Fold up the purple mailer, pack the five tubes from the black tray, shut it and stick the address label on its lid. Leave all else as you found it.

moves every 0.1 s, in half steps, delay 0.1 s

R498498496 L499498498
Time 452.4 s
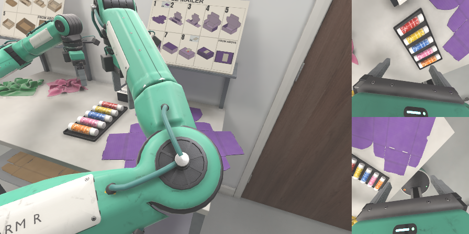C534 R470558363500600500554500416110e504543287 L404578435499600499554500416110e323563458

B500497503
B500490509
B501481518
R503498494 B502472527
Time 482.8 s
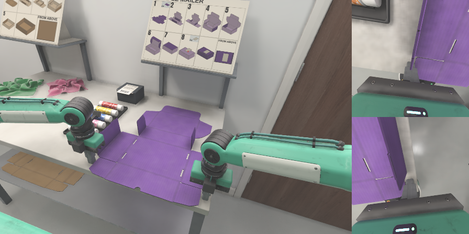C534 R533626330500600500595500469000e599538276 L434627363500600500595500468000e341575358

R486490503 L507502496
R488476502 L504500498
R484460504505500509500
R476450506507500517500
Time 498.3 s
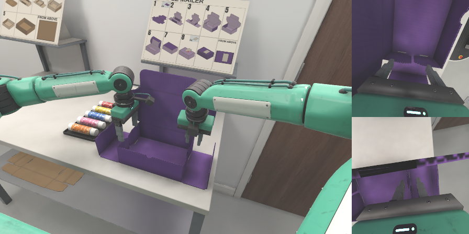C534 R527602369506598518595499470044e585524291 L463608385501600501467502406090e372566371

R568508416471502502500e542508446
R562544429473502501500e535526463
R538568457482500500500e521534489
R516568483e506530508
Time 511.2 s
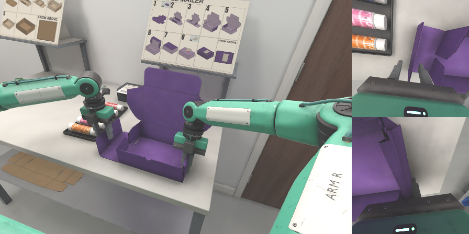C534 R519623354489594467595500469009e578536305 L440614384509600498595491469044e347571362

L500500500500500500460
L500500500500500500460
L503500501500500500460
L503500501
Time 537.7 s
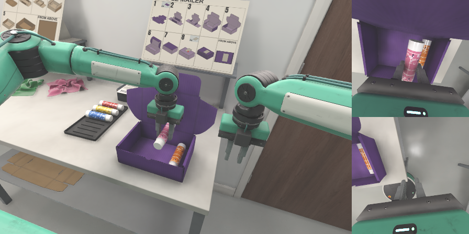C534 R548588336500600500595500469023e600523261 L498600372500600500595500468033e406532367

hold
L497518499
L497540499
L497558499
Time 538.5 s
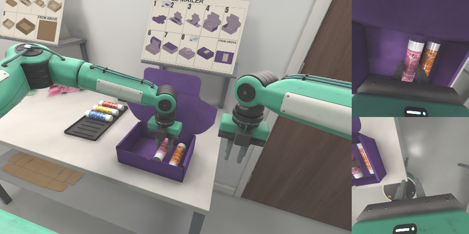C534 R548588336500600500595500469023e600523261 L499620372500600500595500467033e408542370

L527524490
L520508491
hold
hold
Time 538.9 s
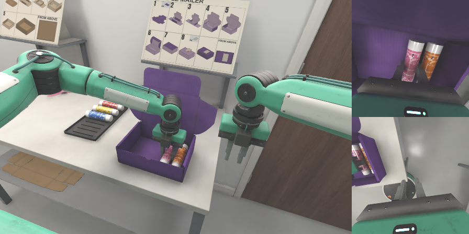C534 R548588336500600500595500469023e600523261 L503624370500600500595500468033e412544369

hold
L497498499500500500514
L497498499500500500507
hold
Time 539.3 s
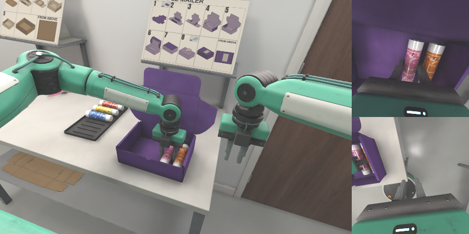C534 R548588336500600500595500469023e600523261 L503624370500600500595500468040e412544369

L499498498
hold
hold
L497492499
L497462499
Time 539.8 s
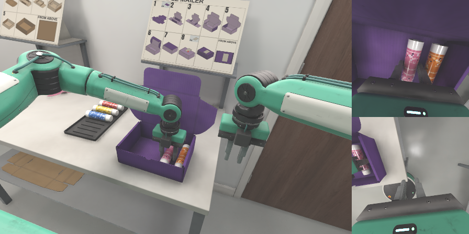C534 R548588336500600500595500469023e600523261 L503624370500600500595500468040e412544369

L495428498
L487396500500496500500e482446492
L469382505500490500500e468436490
L427410516500476500500e430450497
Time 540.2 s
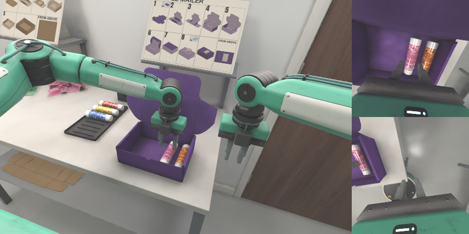C534 R548588336500600500595500469023e600523261 L500604371500600500596500471040e407533368

L385454527500462500500e394470500
L364482534500456500500e376486498
L362492535500456500500e375494492
L363496532498454501500e376498485
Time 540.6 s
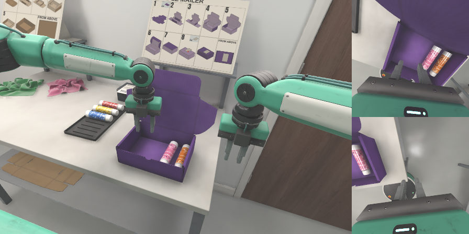C534 R548588337500600500595500469023e600523261 L473597378501600501600499501040e381528367

L363494532498454501500e380504478
L361496533498454501500e382506470
L363496537500452500500e390508464
L370500549501448502500e403512463
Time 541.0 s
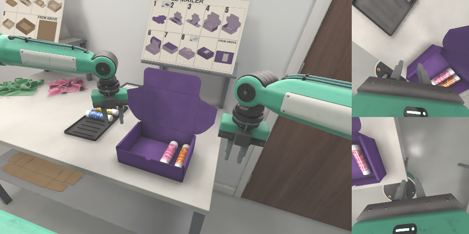C534 R548588336500600500595500469023e600523261 L444596386501600500594499535040e355529360

L383506565501442502500e425518470
L412518590498432501500e465520489
L438530613498424501500e502520508
L456536626500420500500e530520522
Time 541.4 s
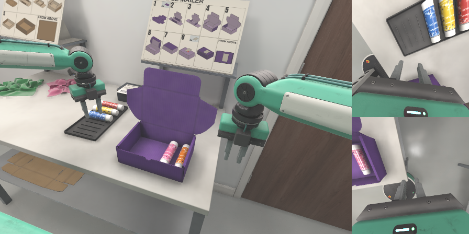C534 R548588336500600500595500469023e600523261 L424600405501600499565500576040e345533357

L462536624501422502500e542522528
L468530606501434502500e545520528
L475522581503450501500
L488510545503472501500
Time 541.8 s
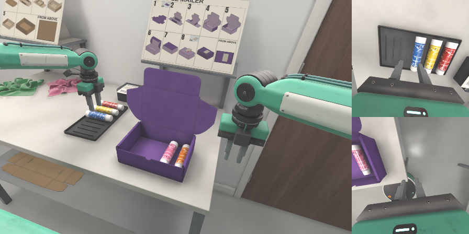C534 R548588337500600500595500469023e600523261 L417607428500600499521501598040e352537362

hold
L503498501
L502498499502500499500
L502502499502500499506
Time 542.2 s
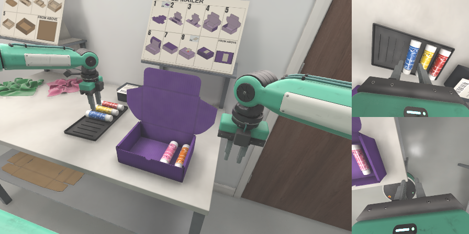C534 R548588336500600500595500469023e600523261 L417607430500600500517500599040e353537362

L504516500
L508532502500502500500
L508550502500504500500
L505560502
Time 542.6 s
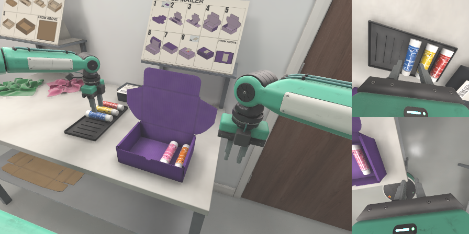C534 R548588336500600500595500469023e600523261 L418614431500600500518500598046e355541364

L502554499e512524510
L500540500e510516506
L499522498e506510503
hold
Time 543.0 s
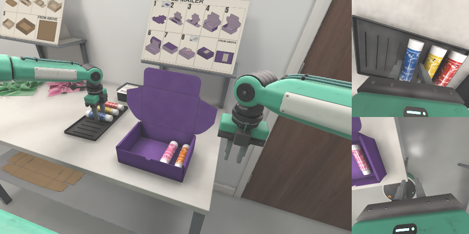C534 R548588336500600500595500469023e600523261 L418624431500600500519500598046e356544365

hold
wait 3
L502498499500500500460
L501498497500500500460
L499498498500500500460
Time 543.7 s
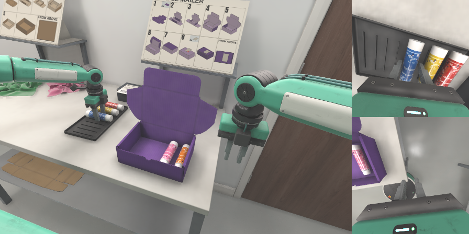C534 R548588336500600500595500469023e600523261 L419624431500600500519500598035e356544365

L499498498500500500490
L499500498500500500490
L499500498500500500490
L499480498500500500490
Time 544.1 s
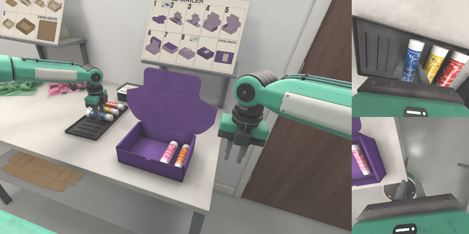C534 R548588336500600500595500469023e600523261 L418624431500600500519500598033e356544365

L499446498
L502410487502506499500
L505388468500516500500e486450482
L514398438500536500500e479450477
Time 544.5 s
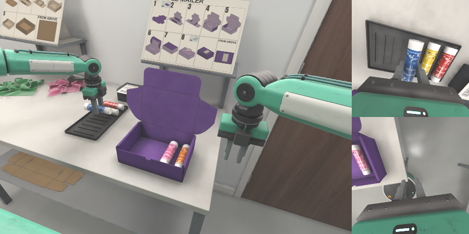C534 R548588336500600499595500469023e600523261 L419607428500600501524499597033e353537362

L526434400500558500500e469466476
L532466377501572502500e464482476
L536480368499578503500e470492482
L551490375498580501500e492492493
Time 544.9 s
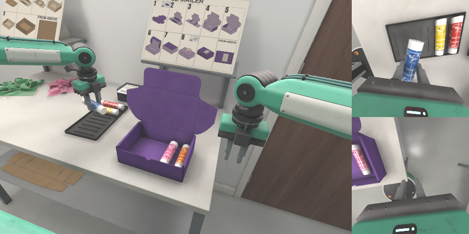C534 R548588336500600499595500469023e600523261 L426597404500600502568499574033e345532357

L576494391498578501500e526490511
L601500414498572501500e562490528
L623506441498564501500e597494541
L634510458498558501500e617498544
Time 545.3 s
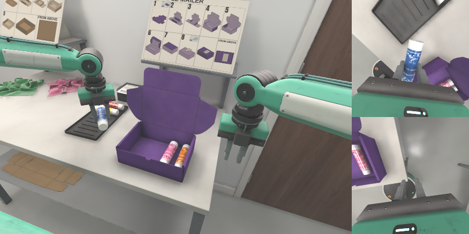C534 R548588336500600499595500469023e600523261 L446597386500600501596500529033e357529361

L637510463499554498500e623502539
L635508464499554498500e625508531
L633508465502554499500e628512523
L622508469502548499500e618514514
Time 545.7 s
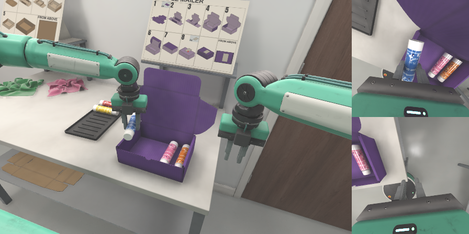C534 R548588336500600499595500469023e600523261 L475599378499600500599501488033e384530368

L600506474501540497500e599514506
L566504483501526497500
L526500493501512497500
hold
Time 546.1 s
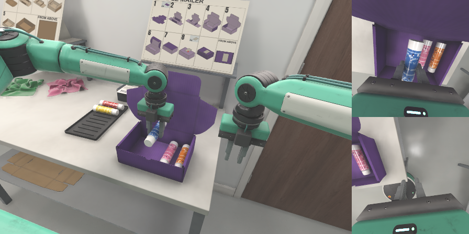C534 R548588336500600500595500469023e600523261 L491600374500600501595500467033e398531368

L496498500
hold
L499508498
L497526499
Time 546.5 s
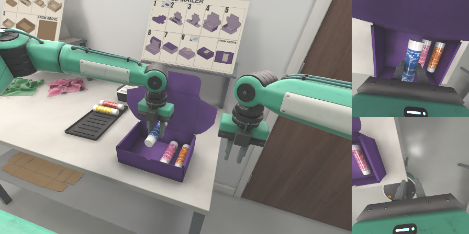C534 R548588336500600500595500469023e600523261 L491601374501600501595500467033e398532368

L497548499
L498564501
L499574498e514538509
L499576498e513536507
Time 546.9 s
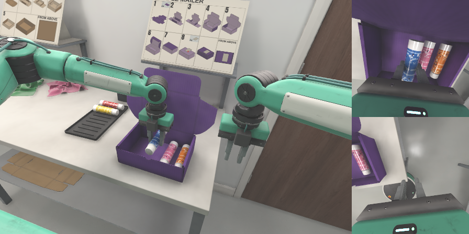C534 R548588336500600500595500469023e600523261 L491614374500600500595500467033e400539370

L507562496500500500500
L522538490
L524514490
L512504493
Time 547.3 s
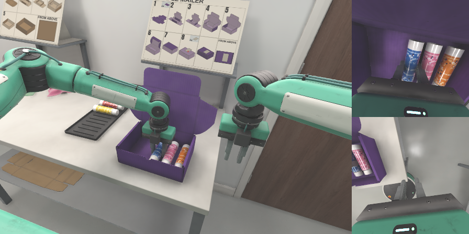C534 R548588336500600500595500469023e600523261 L495624373500600500595500467033e405544370

hold
hold
hold
hold
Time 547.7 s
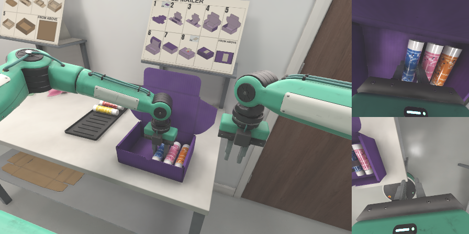C534 R548588336500600500595500469023e600523261 L495624373500600500595500467033e405544370

L497498499500500500514
L497498499500500500507
hold
L499498498
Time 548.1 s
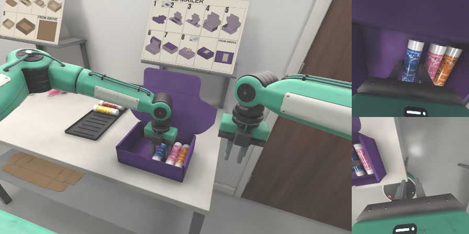C534 R548588336500600500595500469023e600523261 L495624373500600500595500467040e405544370

hold
hold
L497480499
L497450499
L493416499502498499500e489456492
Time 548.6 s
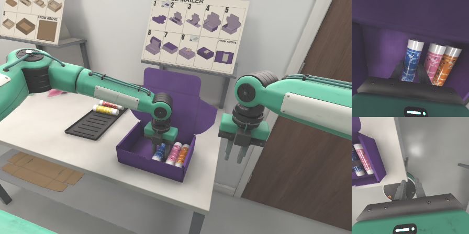C534 R548588336500600500595500469023e600523261 L495621373500600500595500468040e404542370

L487390500502496499500e483442489
L460396506500486500500e459448490
L419428518498472501500e424462493
L388462528498460501500e397478494
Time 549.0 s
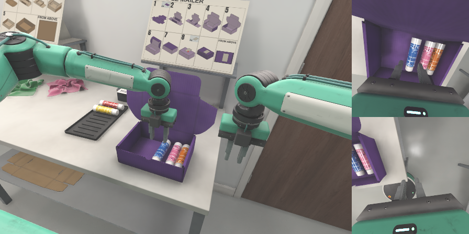C534 R548588336500600500595500469023e600523261 L489601374500600501597500475040e394530368

L374482531500454500500e386490491
L373492529500452500500e385496484
L373494529500452500500e386500477
L373494529500454500500e389502471
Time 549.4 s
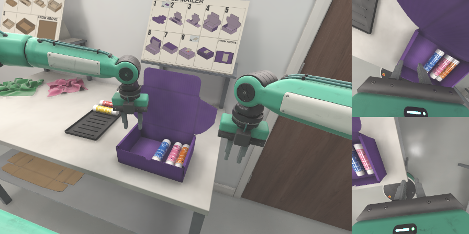C534 R548588336500600500595500469023e600523261 L463597381500600501600499509040e368529365

L373494529500454500500e394506466
L378496540498450501500e407510466
L390502557498446501500e428514471
L416510581500444500500e460516485
